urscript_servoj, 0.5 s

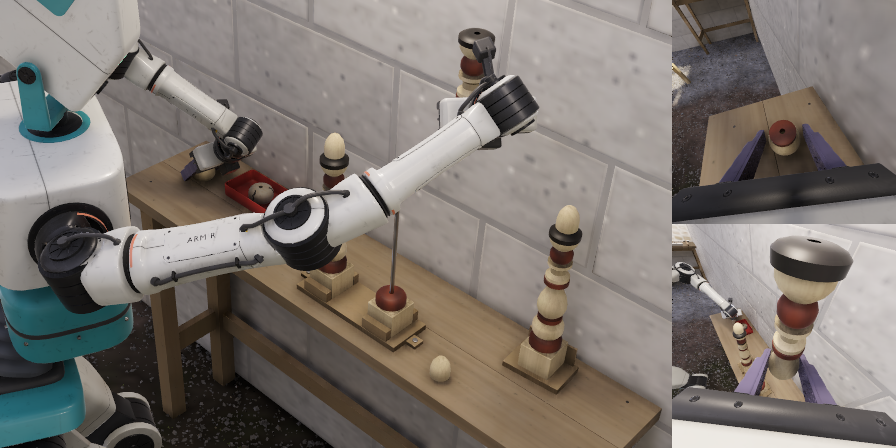R joints 109 31 -76 32 -52 92 -58, 644 -200 473, 24 76 -60, 95 -30 0, 48. L joints 78 52 -110 88 -124 98 147, 420 511 19, -16 70 -69, 98 21 -1, 68. Torso joints 298. Base. Camera -67 -1340 1256, 33 74 -59, 92 -39 2
servoj([1.9026, 0.5338, -1.3209, 0.5653, -0.9145, 1.6067, -1.0104]) # right
rq_move(159) # right
servoj([1.3545, 0.9132, -1.9258, 1.5313, -2.1700, 1.7121, 2.5587]) # left
rq_move(119) # left
set_torso([0.298])
set_base([0.000, 0.000, 0.0000])

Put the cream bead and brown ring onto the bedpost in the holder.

servoj([1.9028, 0.5359, -1.3206, 0.5690, -0.9141, 1.6060, -1.0089]) # right
rq_move(180) # right
servoj([1.3692, 0.9243, -1.9209, 1.5497, -2.1670, 1.7282, 2.5536]) # left
rq_move(173) # left
